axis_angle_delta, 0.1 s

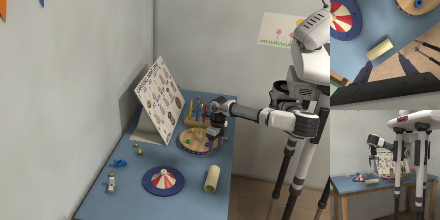R 529 192 1003, -4 -1 -100, -43 -90 2, 74. Base. Camera 508 1432 1912, 18 -84 -51, -97 -23 3

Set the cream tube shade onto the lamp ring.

position: -0.1 1.3 -1.7; rotation: 0.13 0.35 0.93 15.1
